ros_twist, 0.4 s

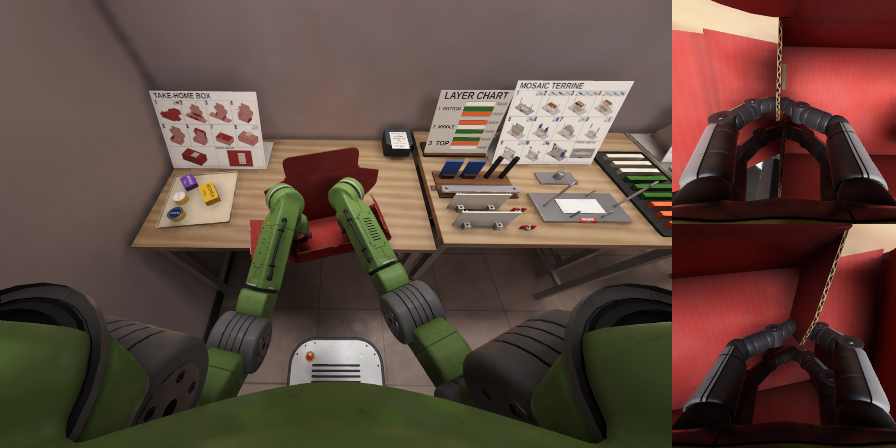R 532 -62 28, 22 -14 -97, 14 -98 17, 0, tips 21 7 140, 18 19 146, -18 10 147, -18 2 142. L 483 136 43, 17 4 -98, 23 -97 0, 0, tips 18 1 142, 18 -13 144, -18 -7 141, -18 7 140. Base. Head 0 57. Camera 101 0 723, 54 0 -84, 0 -100 0

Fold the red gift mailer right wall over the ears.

right_twist: {linear: {x: 0.000, y: 0.001, z: 0.000}, angular: {x: 0.00, y: 0.00, z: 0.00}}
right_gripper: {position: 0.000}
right_thumb: {thumb_x: 0.001, thumb_y: -0.033, thumb_z: 0.020}
right_index: {index_x: 0.015, index_y: 0.068, index_z: 0.028}
right_middle: {middle_x: 0.000, middle_y: 0.078, middle_z: 0.045}
right_ring: {ring_x: 0.000, ring_y: -0.055, ring_z: 0.033}
left_twist: {linear: {x: 0.009, y: -0.032, z: -0.015}, angular: {x: 0.00, y: 0.00, z: 0.00}}
left_gripper: {position: 0.000}
left_thumb: {thumb_x: 0.000, thumb_y: 0.000, thumb_z: 0.000}
left_index: {index_x: 0.000, index_y: 0.000, index_z: 0.000}
left_middle: {middle_x: 0.000, middle_y: 0.000, middle_z: 0.000}
left_ring: {ring_x: 0.000, ring_y: 0.000, ring_z: 0.000}
cmd_vel: {linear: {x: 0.000, y: 0.001}, angular: {z: 0.002}}
head: {pan: 0.00, tilt: 0.00}
